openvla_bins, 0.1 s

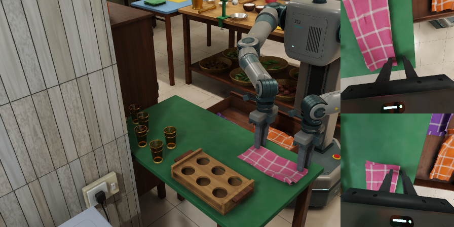R 379 128 1426, 3 87 49, 77 -34 55, 30. L 511 198 1295, 7 85 52, 76 -38 53, 37. Base. Camera 1648, -7 -85 -52

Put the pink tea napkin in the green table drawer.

128 128 128 128 128 128 60 128 128 128 128 128 128 73 128 128 128
